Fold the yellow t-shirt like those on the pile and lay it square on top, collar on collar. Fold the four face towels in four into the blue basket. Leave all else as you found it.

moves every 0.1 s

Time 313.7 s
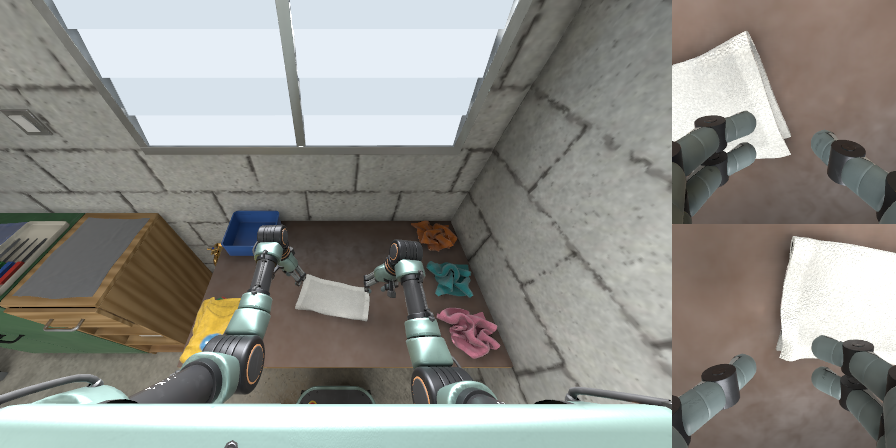C549 R536686335479598500402479500036t500473646i512526646m488526646e549627255 L461686347511599496419511558036t500527646i512474647m488474647e450622269 E500550

L500499499
R501497498 L501501498500498500500t500498500i500502500m500501500
R503492496502500500500 L505507494499492499500t500494499i500505499m500504499
R505488493504500500500 L508514490498487499500t500498500i500502500m500501500
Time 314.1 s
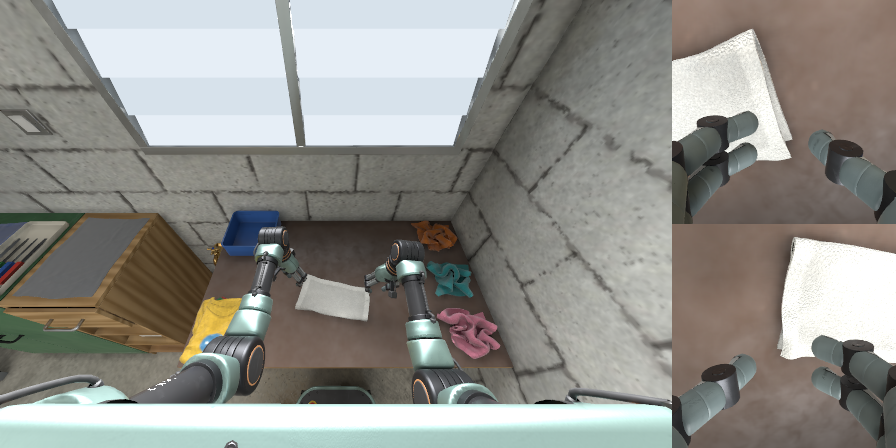C549 R537684334479598502402479500036t500473646i512526646m488526646e549627254 L462689345512599496415512551031t500524645i512476647m488475646e451623268 E500550

R506486492505500500500 L509517489498485499500i500501500m500502500
R507485492505500500500 L509517489498485499500
R506485492505500500500 L509517489498485498500
R506485493505501500500 L508518491498485498500
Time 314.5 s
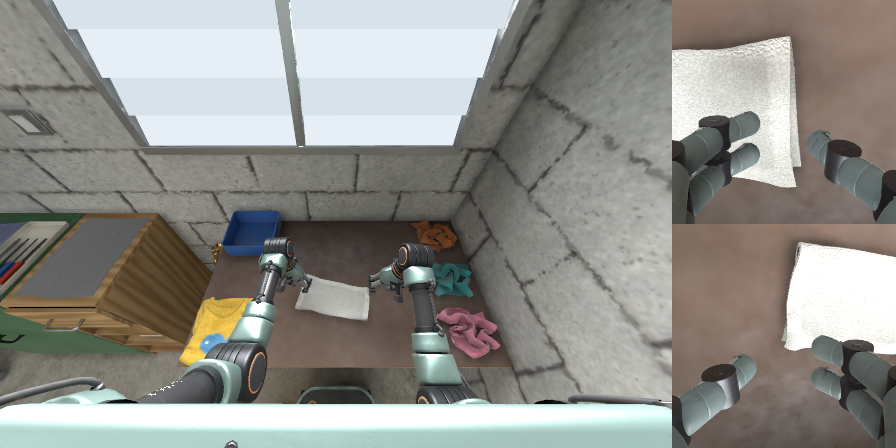C549 R539679332479597509402480499036t500473646i512526646m488526646e550628248 L466696341514599496406515532031t500524646i512476647m488476647e452624266 E500550

R507486493505501499500 L504518495499489498500
R509485493505501498500 L501519498500491498500
R509484493505500498500 L499519499500492498500
R507486493504500498500 L500517499500493499500
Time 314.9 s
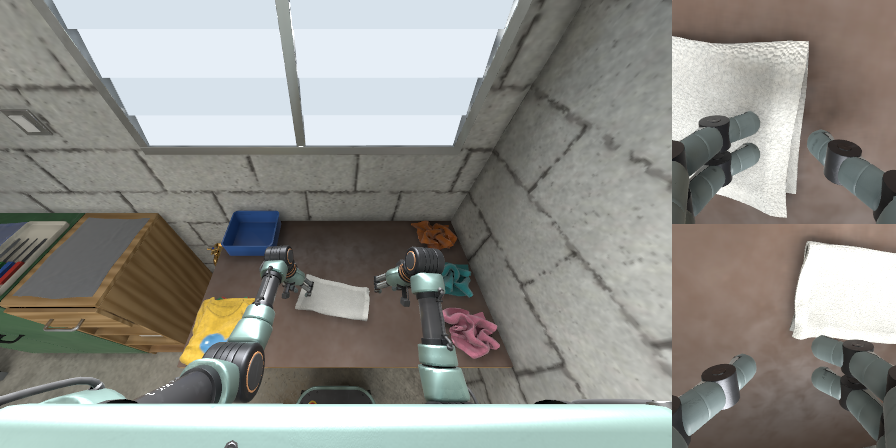C549 R543672330482597516402482498036t500473646i512526646m488526646e551629242 L467704341517598497403518519031t500524646i512476647m488476647e451624266 E500550

R504491496 L500509499
R501497498
hold
hold
L500500499
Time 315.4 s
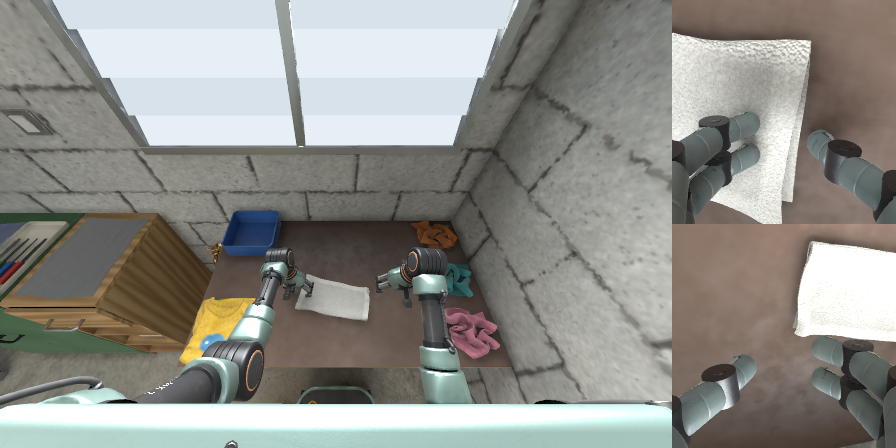C549 R544671329483597517402483498036t500473646i512526646m488526646e552629241 L467706341517598497403518517031t500524646i512476647m488476647e450623267 E500550

L500501499
L500502499500500499500
L500502499
L501503499
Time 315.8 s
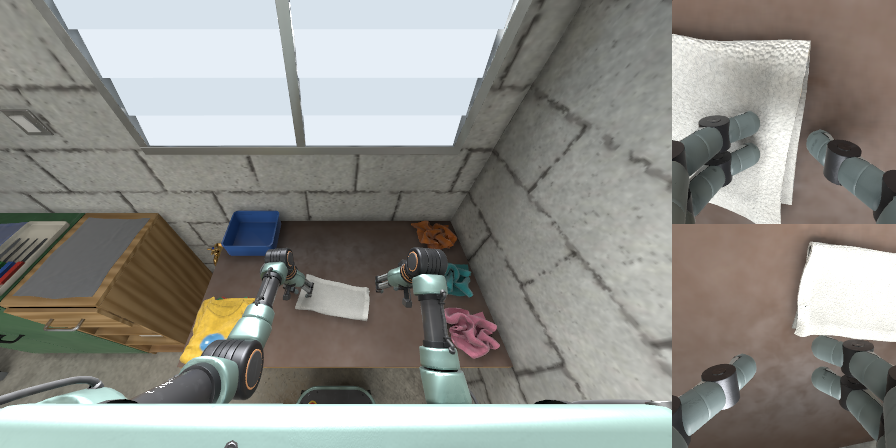C549 R544671329483597517402483498036t500473646i512526646m488526646e552629241 L467707341518598497403518517030t500524645i512476647m488476647e450623267 E500550

Lt500501500
hold
L501502499
Lt500502501
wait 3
L501502499500500500500t500503501
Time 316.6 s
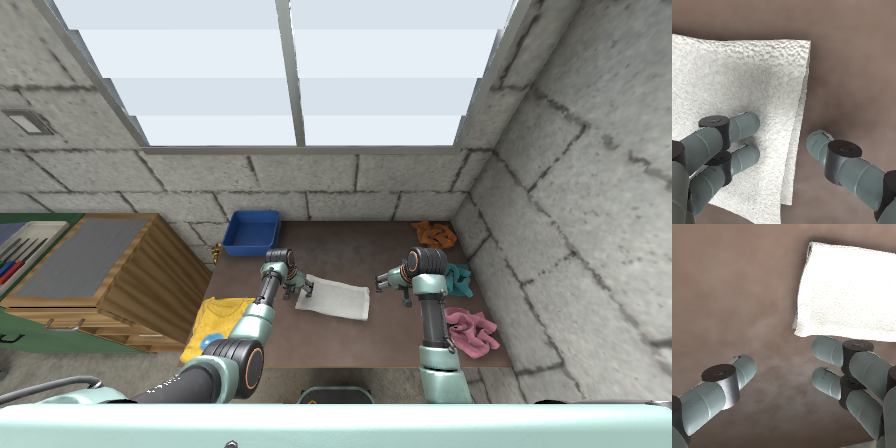C549 R544671329483597517402483498036t500473646i512526646m488526646e552629241 L467707341518598497403518517030t500524645i512476647m488476647e450623268 E500550

L501503499500500502500
L502503499501500504500
L501502499
hold
